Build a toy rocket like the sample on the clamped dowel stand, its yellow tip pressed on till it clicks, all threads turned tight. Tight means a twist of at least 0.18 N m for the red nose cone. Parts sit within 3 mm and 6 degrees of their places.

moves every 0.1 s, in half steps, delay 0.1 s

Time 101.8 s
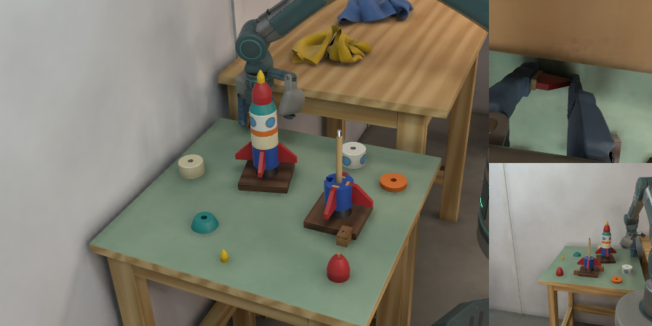C532 R495703613505599513582503443054e569588579

R503498499502500501494
hold
R501498498
hold
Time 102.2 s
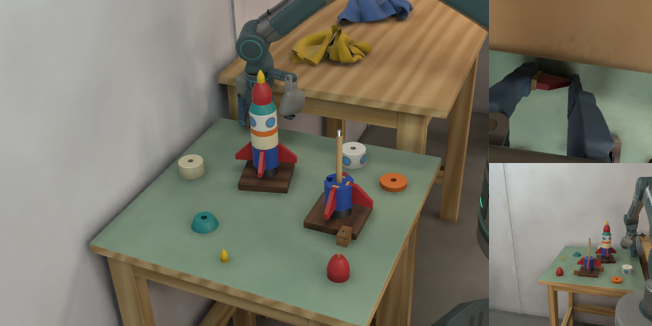C532 R495703613505599514582504443054e569588579

hold
R488498498
R474498498
R468498496500502500500
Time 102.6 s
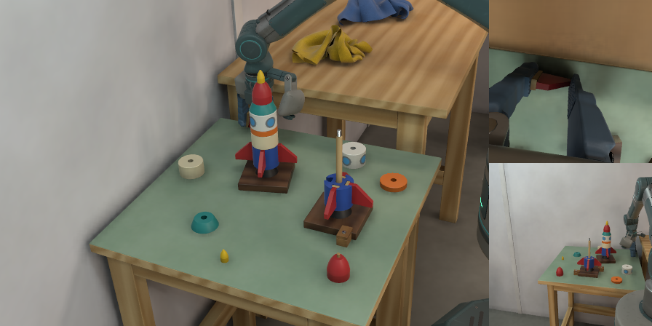C532 R494703613505599514582504443054e568589579

R468498496
R467498498500502500500
R467498498500502500500
R467498498
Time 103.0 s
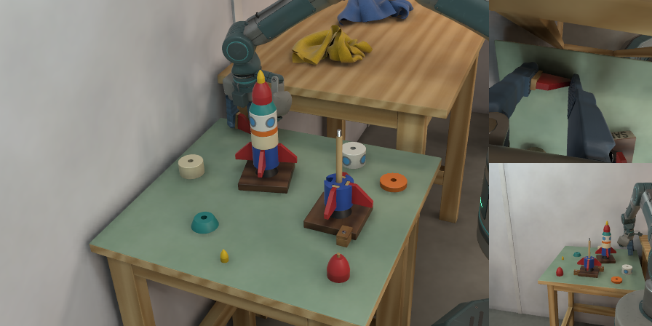C532 R487703612506599513581503442054e565595578

R470498497501502503512
R481498497
hold
hold
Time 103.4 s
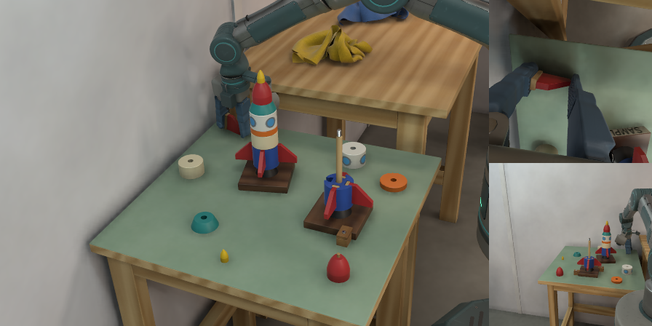C532 R481703612506599513580503441060e562601578

hold
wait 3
R502496501
R504496502
hold
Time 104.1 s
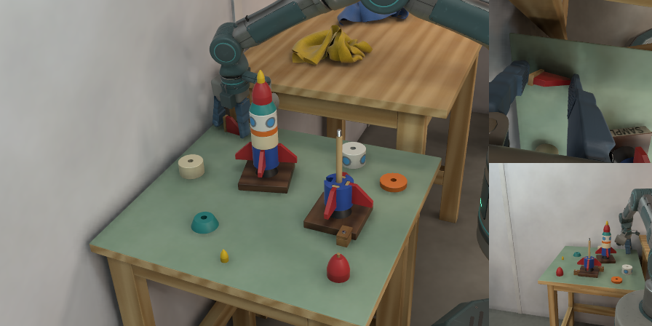C532 R481703612505599513580504441066e562601578

hold
hold
R504496497
R506494497500502500500
R506486494497508501500
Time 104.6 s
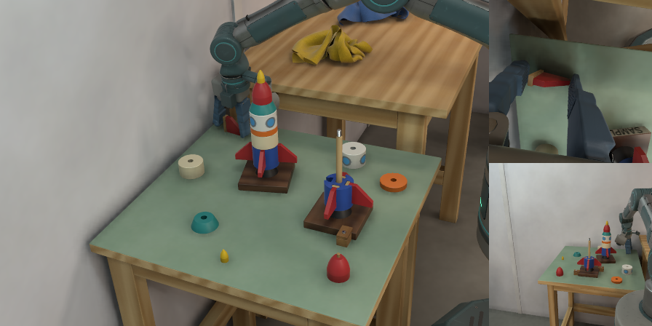C532 R481703612505599513580504441066e562601578

R503478495494518503500
R498472495491536509500
R498472495489554512500
R499474493487564516500
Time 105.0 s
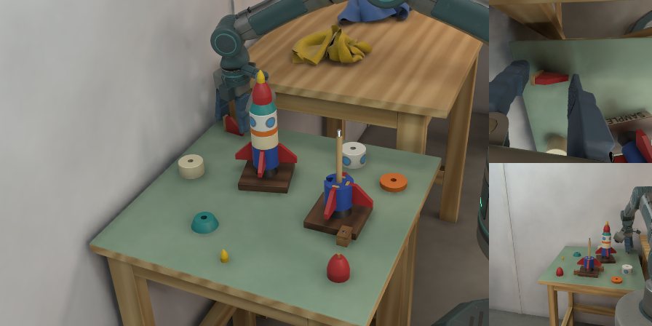C532 R481699611503600508567504426066e563598579

R498478495486564518486
R496476495490564519500
R496478495491562520474
R496478498496562520500
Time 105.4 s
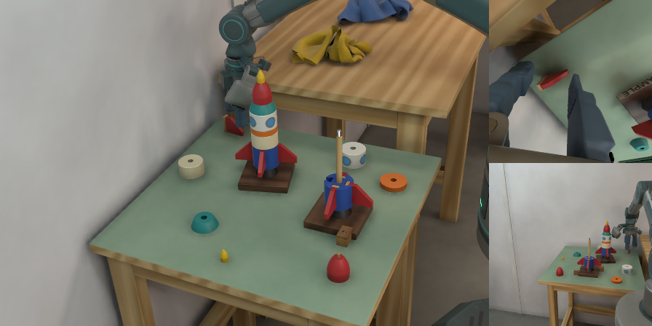C532 R480695610492600500526502403050e567592580

R496480498498562521500
R496480498500560521500
R498478499501558519500
R502478501504554518500
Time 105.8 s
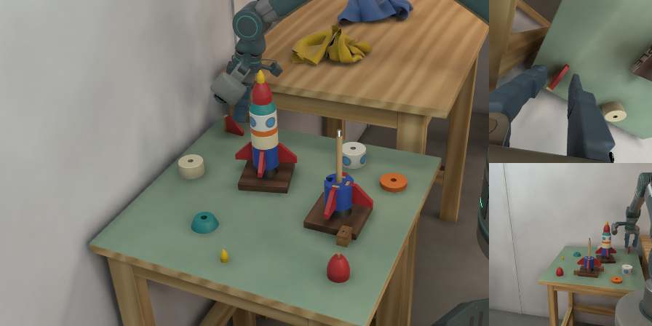C532 R479691609479598505482501402040e572584579

R506480501505550516497
R509482500506544514500
R507482499505536512497
R504488500505526507500
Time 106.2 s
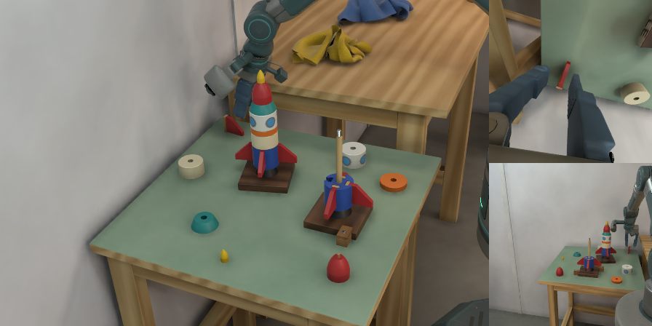C532 R480687610472594517449500414037e576577575

R504494500503516504500
hold
hold
hold
